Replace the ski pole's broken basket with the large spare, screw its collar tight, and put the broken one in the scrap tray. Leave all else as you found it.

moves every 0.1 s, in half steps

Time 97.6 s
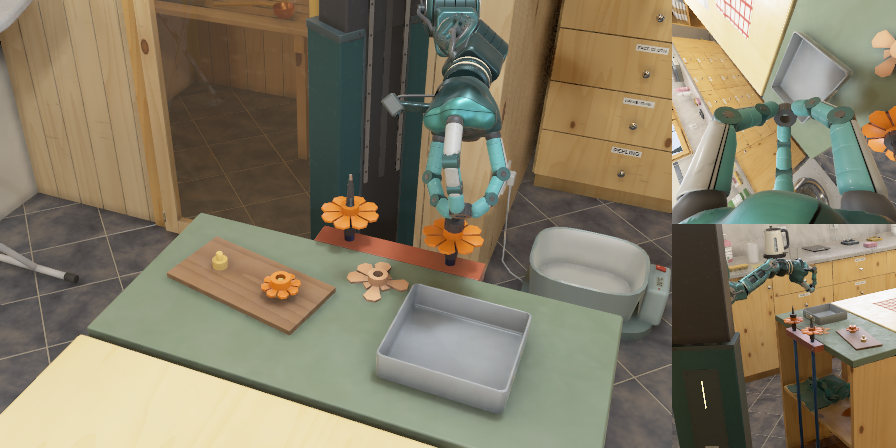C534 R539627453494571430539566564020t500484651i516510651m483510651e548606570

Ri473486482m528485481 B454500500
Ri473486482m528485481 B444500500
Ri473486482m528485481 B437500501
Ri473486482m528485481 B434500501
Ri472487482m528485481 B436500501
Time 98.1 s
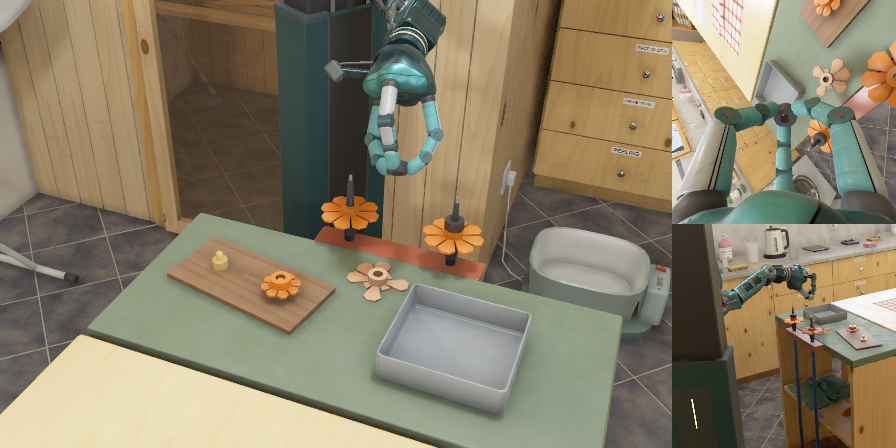C534 R520626479495571429539567564020t500484651i516510651m483510651e531606593

Ri472487482m528485481 B440500500
Ri472487482m528485481 B448500500
Ri472487482m528485481 B458500500
Ri472487482m528485481 B471500500
R505504494i472487482m528485481 B484500500
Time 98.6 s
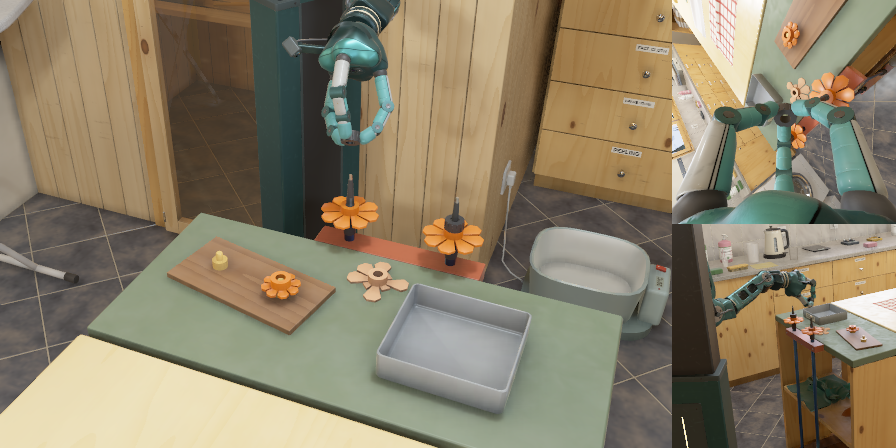C534 R506626497495570429539567563020t500484651i516510651m483510651e516606613

Ri472487482m529485481
Ri472487482m529485481
Ri472487482m529486481
Ri472487482m529486481
Ri472487482m529486481
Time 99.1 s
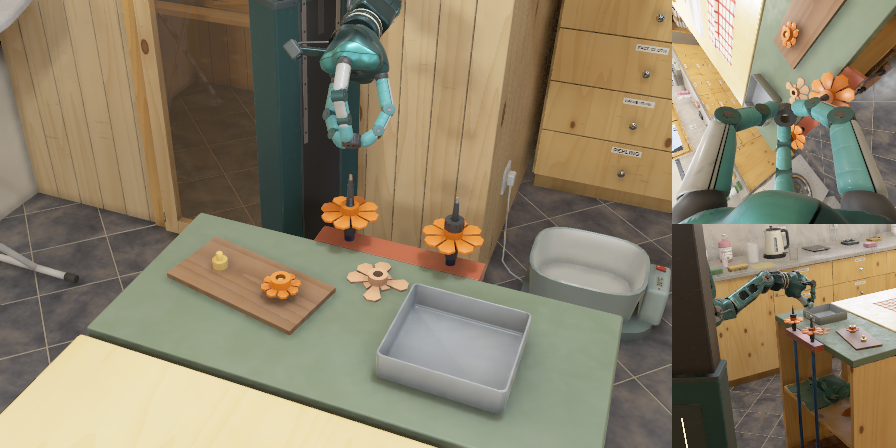C534 R507627496495571429539567564020t500484651i516510651m483510651e516606614

Rt500519489i472487482m529486481
Ri472487482m529486481
Ri472487482m529486481
Ri472487482m529486481
Ri472487482m529486481
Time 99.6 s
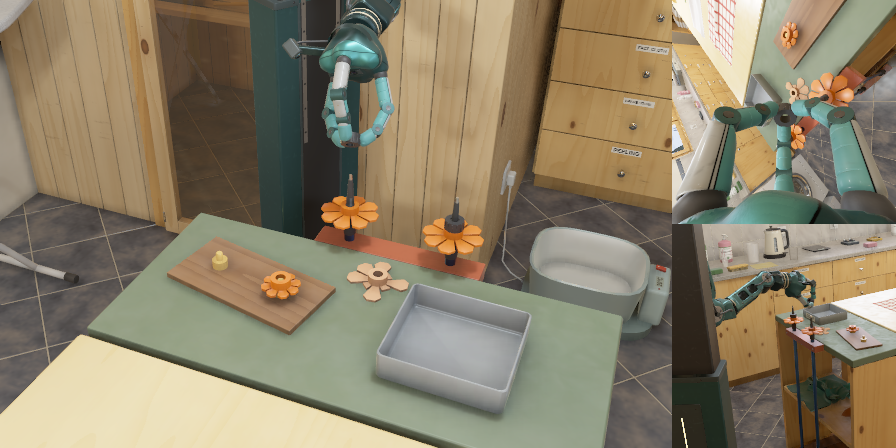C534 R506627496495571429539567564020t500484651i516509651m483510651e516606614

R498500501504500501500i472487482m529486481
R498504499515498500500i472488482m529486481
R501508496525498501500i472488482m529486481
R502512493534496500500i472488482m529486481
R502514493540494500500i472488482m529486481
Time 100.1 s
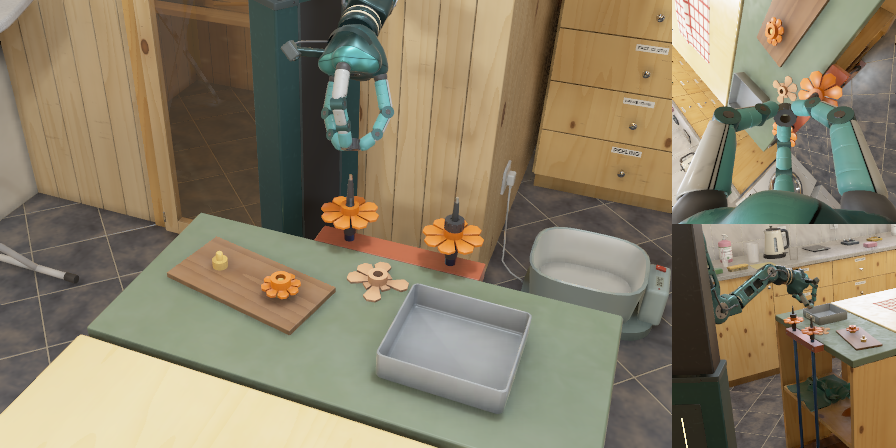C534 R506629496496583444537553576020t500484651i516510651m483510651e515605608

R502514493542494500500i472488482m529486481
R503514495542494500500i472488482m529486481
R501514496540494500500i472488482m529486481
R500514494540494500500t500519490i472488482m529486481
R502514493541494498500i472488482m529486481
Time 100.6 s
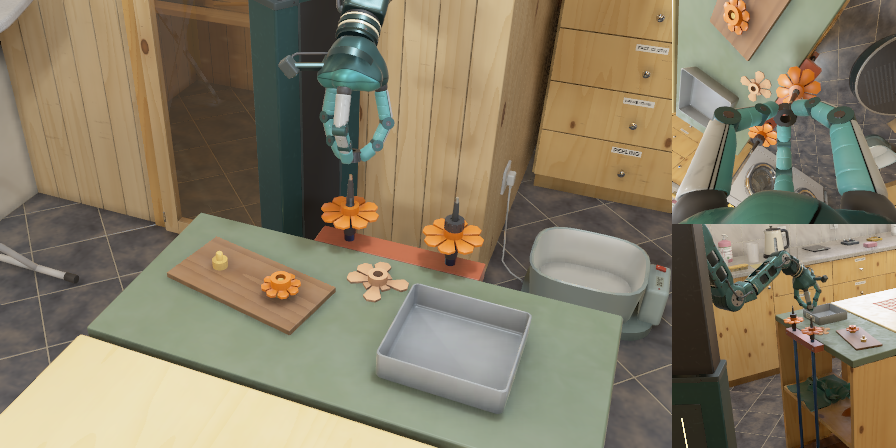C534 R507633495498596473533526591020t500484651i516509651m483510651e515600590

R502514493539494498500i472488482m529486481
R500512494531494499500i472488482m529486481
R499508496523496499500i472488482m529486481
R500504500514498498500i472488482m529486481
R500502500508500498500i471488482m529486481
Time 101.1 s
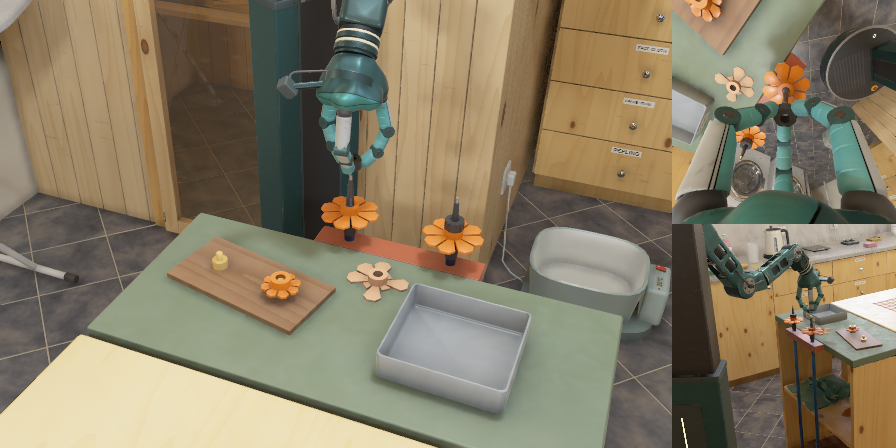C534 R507636495500600499529501596020t500484651i516509651m483510651e514592577

Ri471488482m529486481
R500500500i471488482m529486481
Ri471488482m529486481
Ri471488482m529486481
Ri471488482m529486481
Ri471488482m529486481
R500504500501498502500i471488482m529486481
R498514499501492502500i471488482m529486481
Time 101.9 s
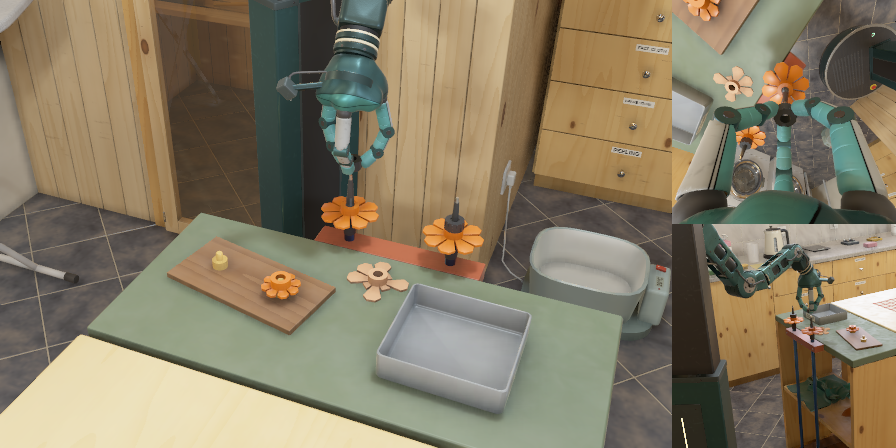C534 R507636495500600500529500596020t500484651i516509651m483510651e514592577

R498526499500488500500i471488482m529486480
R498538501500490500500i471488482m529486480
R498546501500494500500i471489482m529486480
R500548500i471488482m529486481
R500544500i471488482m529486481
